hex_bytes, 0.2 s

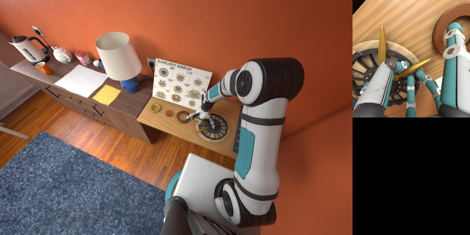R 181 788 437, -1 100 0, 36 1 93, 25, tips 0 -21 147, 104 -34 137, 12 16 147, -13 16 147, -102 -34 137. Base. Camera 830, 0 87 50, 100 0 0

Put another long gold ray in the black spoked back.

8048017E4800800800D70800800800800800800800800800800800800800800800800800800
